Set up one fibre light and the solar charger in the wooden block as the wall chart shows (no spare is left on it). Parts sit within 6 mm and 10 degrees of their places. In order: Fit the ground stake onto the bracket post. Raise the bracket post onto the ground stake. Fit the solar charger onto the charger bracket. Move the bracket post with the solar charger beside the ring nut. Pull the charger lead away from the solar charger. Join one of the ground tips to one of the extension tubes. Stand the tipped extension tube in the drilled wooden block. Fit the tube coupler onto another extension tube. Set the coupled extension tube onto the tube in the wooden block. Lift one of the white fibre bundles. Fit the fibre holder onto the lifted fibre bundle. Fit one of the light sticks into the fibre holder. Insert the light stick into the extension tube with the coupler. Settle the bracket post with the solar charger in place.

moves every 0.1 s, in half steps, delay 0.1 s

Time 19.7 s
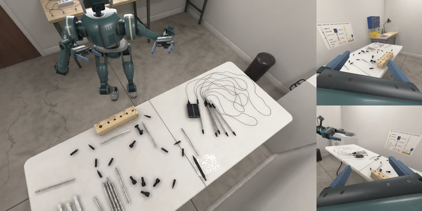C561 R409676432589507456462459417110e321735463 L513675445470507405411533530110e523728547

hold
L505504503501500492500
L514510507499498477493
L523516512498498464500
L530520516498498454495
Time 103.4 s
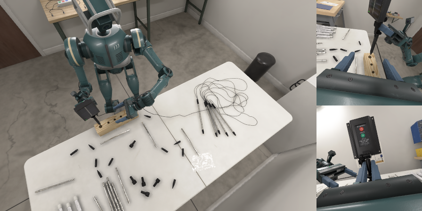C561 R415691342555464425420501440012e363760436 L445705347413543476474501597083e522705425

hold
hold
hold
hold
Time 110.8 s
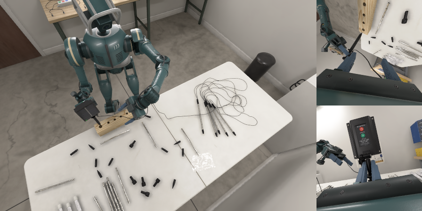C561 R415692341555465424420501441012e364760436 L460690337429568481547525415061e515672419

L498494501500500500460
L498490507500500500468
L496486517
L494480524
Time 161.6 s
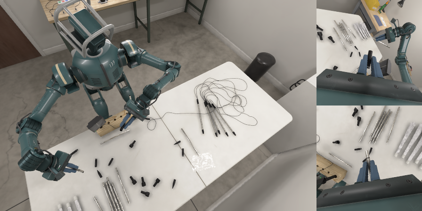C561 R408702275536593496476505403008e344690322 L463678318438548438424445534012e532679413

R564460519476438481500
R562460520473438481500
R564460522472440479500
R562458520469442479500
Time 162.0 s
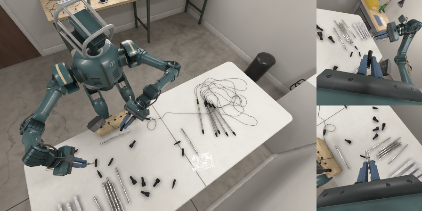C561 R424692280553585498525482405008e349689321 L463678318438548438424445534012e532678413

R564458519467444481500
R565458520466444479500
R562458520463446479500
R562458520460448479500
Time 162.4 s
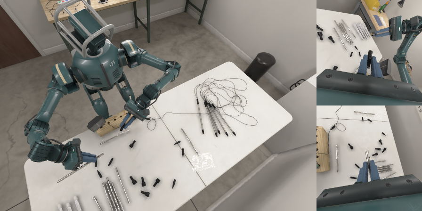C561 R436684283564577500552457426008e356688320 L463678318438548438424445534012e532678413

R562458520459448477500
R564458519456450477500
R562458520454452477500
R559466531454456477500
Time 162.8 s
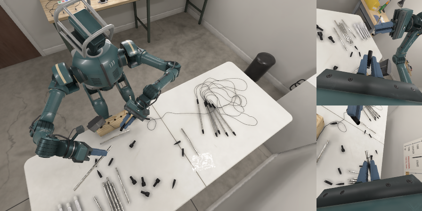C561 R449675287575566503563430467008e363688319 L463678318438548438424445534012e532678413

R550478539458462478500
R533494545471476485500
R517504544489490494500
R506508529
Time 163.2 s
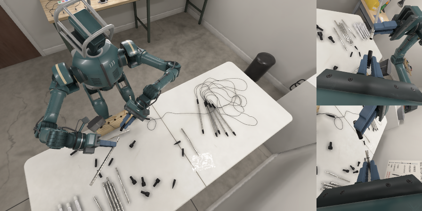C561 R457673297581558504558419495008e364692319 L463678318438548438424445534012e532679413

R501504507500500500500
R500502500
hold
hold
hold
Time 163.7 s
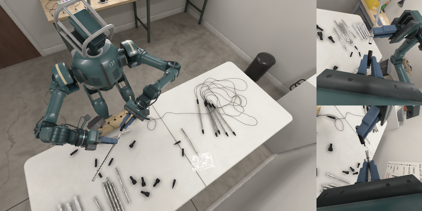C561 R457673298581558504558419495008e364692319 L463678318438548438424445534012e532679413

hold
R499500514500502500500
R498500525499504498500
R499500520
hold
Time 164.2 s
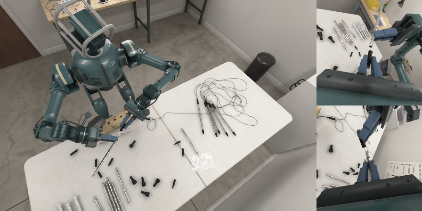C561 R457673301582558502558419495008e362693319 L463678318438548438424445534012e532679413

hold
hold
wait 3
R502502509
R503504516500502500500
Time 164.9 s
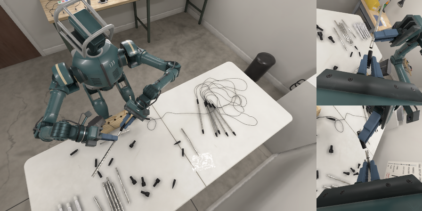C561 R457673302582558502558419495008e362693319 L463678318438548438424445534012e532679413

R500506513
R500504506 L499500498498500501500
R498502504503498500500
R498502504
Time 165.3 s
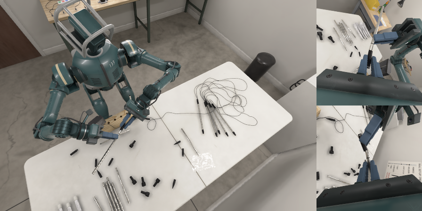C561 R457674303582558501558419494008e361694320 L463678318437547438424444534012e532679413

R497504505504500505500
R495504504503502510500 L500500497500498500500
R495502504505500512500
R495502504502500509500
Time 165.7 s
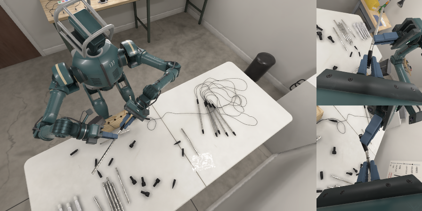C561 R456674304579562502562422491008e362692319 L463678318437548438424444534012e532679413

R498502501497492503500 L502498496
R503500500492482497500
R506498500489476491500
R505498503488476489500
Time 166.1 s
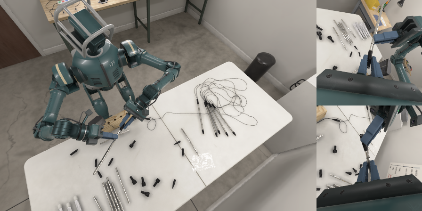C561 R457674303580560506560420500008e363693319 L463678318437548438424444534012e531679413

R507498505488478489500
R507500505492480491500
R507502505500488503500
R504502505506496516500 L502498496
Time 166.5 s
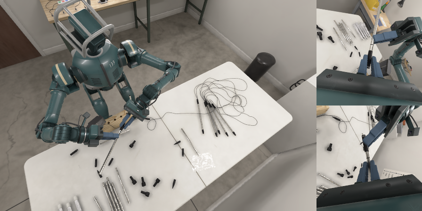C561 R458674304581557513556418512008e364694319 L463678318438548438424445534012e531679413

R504500505504500523500
R502498506498502525500
R501500507496506520500
R501502510495508510500
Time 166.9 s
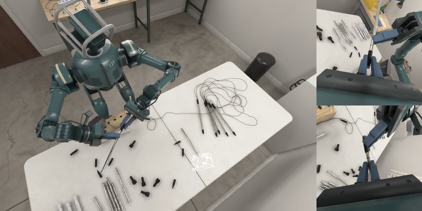C561 R459673304572568510568427509009e369687319 L463678318437547438425444534012e532679413

R499504508499502496500
R501504507502494487500
R502504506502492487500 L500498494498498501500
hold
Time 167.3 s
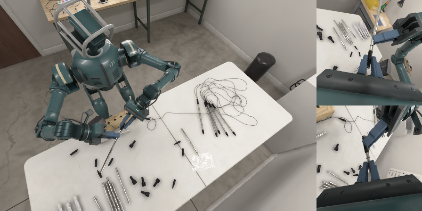C561 R459674305576564511563423509008e367690319 L463678318437547438424444534012e531679413

hold
hold
R501504507500494487500
R502504511497492479500 L500500500
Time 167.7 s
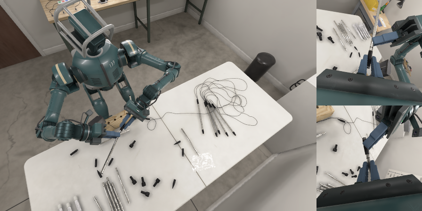C561 R459674306579561512560421511008e366692319 L463678318437547438424444534012e531679413

R501504510499500496500
R499500508500508518500
R502500509504514529500
R501502507507514526500
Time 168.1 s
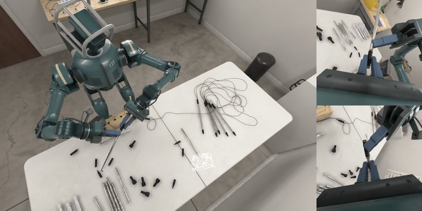C561 R459674307575566509565425508008e366689319 L463678318437547438424444534012e532679413

R501504507504504505500
R502502509500494484500
R501502507500492484500
L500498494
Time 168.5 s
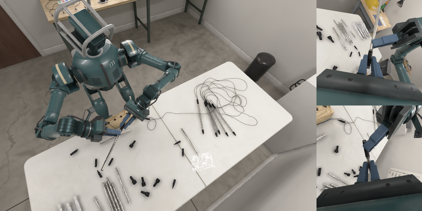C561 R459675308577564508563423508008e365691319 L463678318437548438424444534012e531679413

hold
hold
R503502510504498499500 L499498490
R503504513506496498500 L498496486496496501500
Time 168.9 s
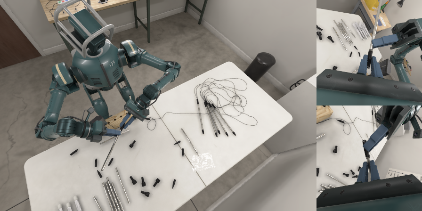C561 R459675307577563509563423507008e365691319 L463678318437548439424444534012e531679413

R506504519507492499500 L497494481
R507506526507488502500 L497492479494494502500
R510506533 L498490476493492504500
R511508538 L498490473
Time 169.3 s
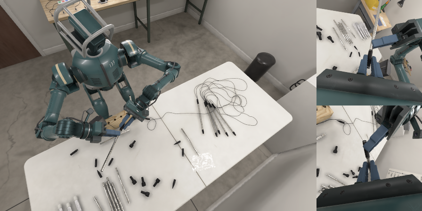C561 R459675307577563509563423507009e365691319 L462678317437547438424444534012e531679413

R513510539506490500500 L499490472
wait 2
R510508531
R508506522506492500500 L501494486494494502500
R506502513503494500500 L502498496496496501500
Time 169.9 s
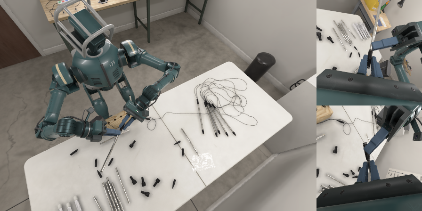C561 R459675308577563509563422507008e365692319 L462678317437547438424444534012e531679412

R504502507503496500500 L504500502497498500500
R502500499503498500500 L503500503
L501502502500500500500
hold
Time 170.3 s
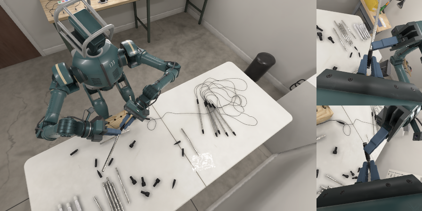C561 R460675308577563511562422508008e366691319 L463678317438547437424444533012e531679413

R497498497500502500500
hold
hold
R500500500 L501502504
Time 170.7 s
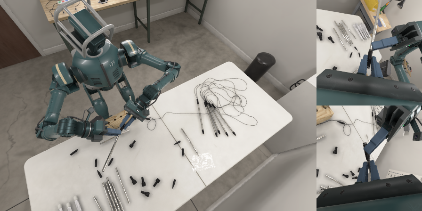C561 R460675309577563510563422508008e366691319 L463678317438547438424444533012e531679413

R500500503500502500500 L504502507502502499500
L502502509
R497500497
R498500494
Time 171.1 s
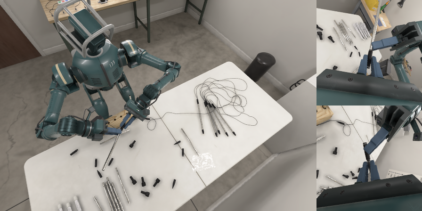C561 R460675309577563510562422508008e365692319 L463678318438548438424444534012e532679413

hold
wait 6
R497498497 L501502502
R499500498 L500500500499500498528
hold
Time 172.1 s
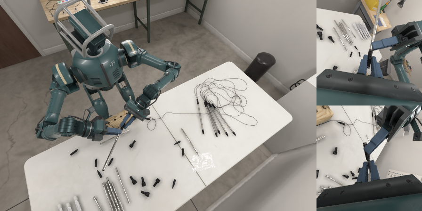C561 R460675309577563510563422508008e365692319 L463678318437548438424444534013e532679413

hold
hold
hold
hold
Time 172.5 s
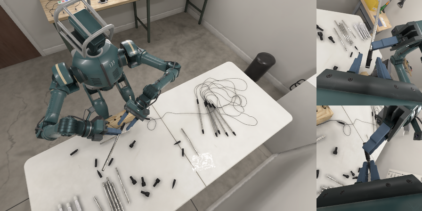C561 R460675309577563510563422508008e365692319 L463678318438548438424445534040e532679413

L501498502
L513490512
L525482526501500502500
L533480532508494512500
R498496504 L534482534515484524503e524496546
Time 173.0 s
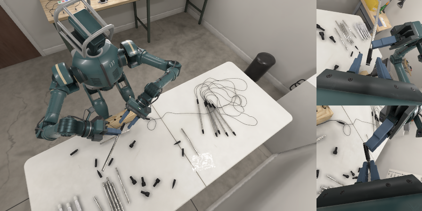C561 R460675309577563510563422508008e365692319 L468675323437547438425441531040e534679418

R489480512 L532492531528474539500
R476460524 L528500526537466552505
R463442534e496476498 L522510523538466557500
R457428542e493464498 L521512521536468554507
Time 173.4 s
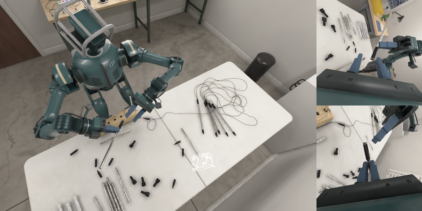C561 R455667314577563509563422507008e364688319 L474675329436539434448415500040e539681428

R449416551e489454499 L520514520536470551500e514506544
R439412561 L518514518537472552500e512502542
R429438571 L517516520536474554500
R420466579 L518516518534476555503
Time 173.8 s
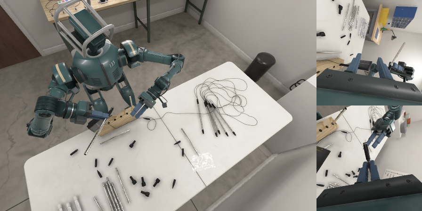C561 R444652325577563510562422508008e360679319 L478677332437533430482406472047e541682437

R422500575 L518516518534478555500
R431522567 L518514518536478554500
R445530555 L518516518537480555500e507504542
R458526544 L518516518535482557504
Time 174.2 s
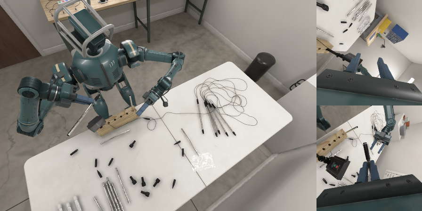C561 R429652340577563509562422508008e348682321 L482681336437525427526418450050e543685446

R477516525 L518516518535482557500
L520516520535484557500
R500502500 L520514520534486558500
L518514518534486558503
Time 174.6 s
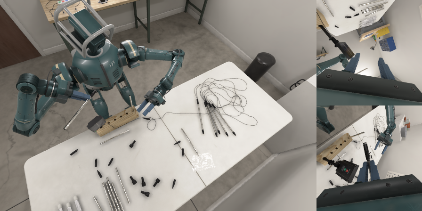C561 R424655345577563510562422508008e345683322 L486684341437517424562452438054e543688454

L517514520534488558500
L518514518534490558500
L520516520534492561500e495534531
L520514520532492559504e492546531
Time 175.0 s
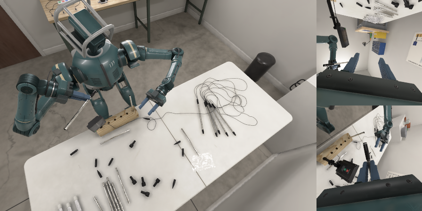C561 R424655345577563510563422508008e345683322 L490687345439508422579499438057e543693461

L520516520532494559500e489546528
L518514518534496561500e489540528
L518514518534498561500e488538526
L520514520532498562503e485538526
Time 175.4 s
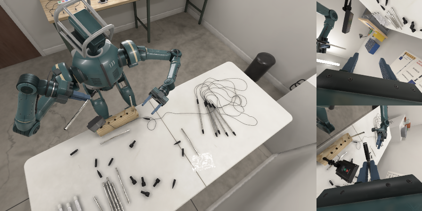C561 R424655345577563510563422508008e345683322 L494691349440500420570548447061e540702467

L520514520532500562500e485538529
L520516520531500560500e484536527
L518516518530502559500e481538524
L517514520531504560500e479540521
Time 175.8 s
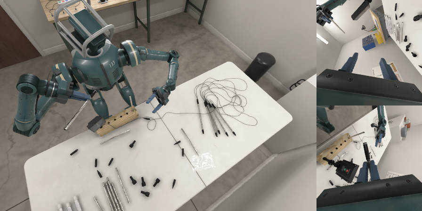C561 R424655345577563510563422508008e345683322 L499694354442490419534587466064e537710473

L520514520529506562500e477540522
L520516520529508562503e476540521
L520516520529508562500e474540519
L520516520529510562500e472542519
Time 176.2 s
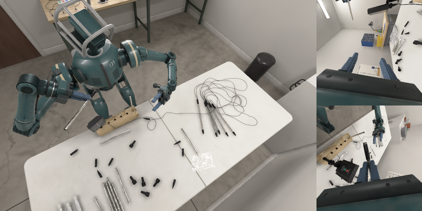C561 R424655345577563510563422508008e345683322 L503698359445482419489598486067e532718478

L520516520529512562500e471542515
L520514520529512562500e468542515
L520514520527514562500e466542513
L520514520527516562500e465542509
